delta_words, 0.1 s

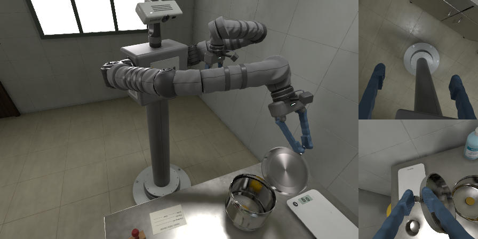R 394 408 410, 39 76 -53, -91 21 -37, 16. L 166 408 829, 0 100 0, -74 0 -67, 124. Camera 715, 1 60 80, 100 -2 0

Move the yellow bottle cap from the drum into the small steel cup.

R right 11 down 5 away 5 tipnear 1 tipleft 1 L right 0 tipaway 0
